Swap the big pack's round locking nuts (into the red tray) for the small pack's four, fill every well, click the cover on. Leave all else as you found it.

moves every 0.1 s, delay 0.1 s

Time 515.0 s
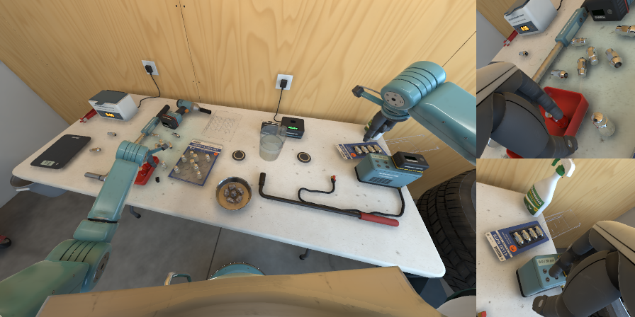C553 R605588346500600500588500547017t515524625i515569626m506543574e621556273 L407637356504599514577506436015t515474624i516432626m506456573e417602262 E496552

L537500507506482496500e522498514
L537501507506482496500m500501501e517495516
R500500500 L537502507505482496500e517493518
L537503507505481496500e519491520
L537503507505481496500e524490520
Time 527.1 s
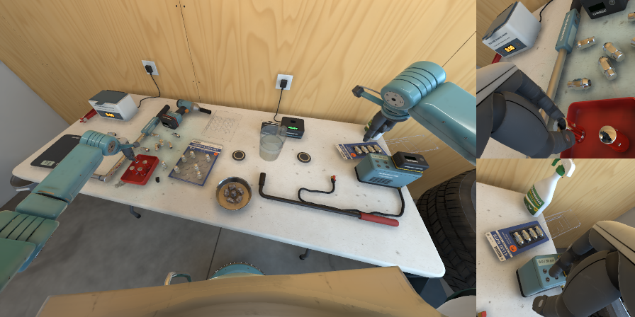C553 R605588346500600500588500547017t515524625i515569626m506543574e621556273 L379637363498600502549503413006t515468624i516439625m507455564e391582268 E496552

hold
L501506499
L502513499
L501517500501500500500
L500517500t502487496i502513496m500500499
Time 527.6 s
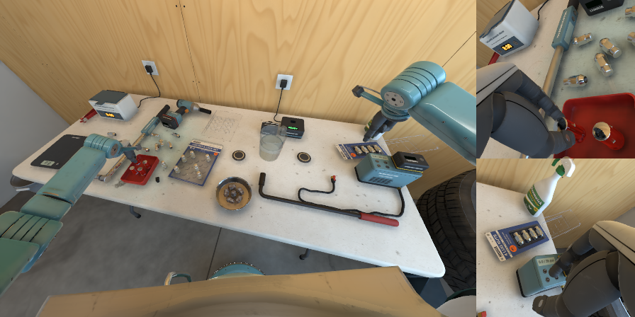C553 R605588346500600500588500547017t515524625i515569626m506543574e621556273 L379642363498600503549503413006t515468624i516439625m507455564e392584268 E496552

L500514500t501496499i501504499m500500499
L501509500t500501500i500499500m500500501
Lt500501500i500499500m500500501
Lt500502500i500499500
Lt500502500i500498500
Lt500504500i500497500
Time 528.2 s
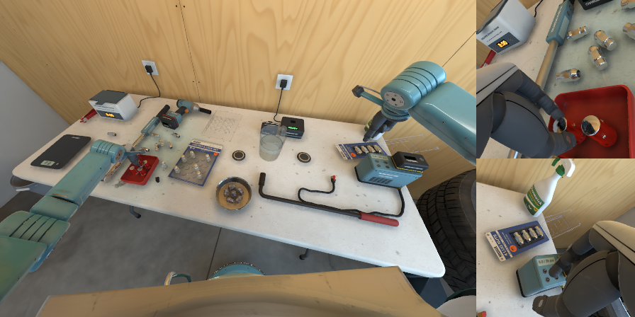C553 R605588346500600500588500547017t515524625i515569626m506543574e621556273 L379646363498600503549503413010t515470624i516436626m507455564e394585268 E496552

Lt500503500
Lm500501503
Rt500499500i500502500 Lm500501506
R500502503500497500500t500493500i500507500 L500495500i499499500m500501507
R501504506499493500500t500488500i500513500 L501489500m500500503
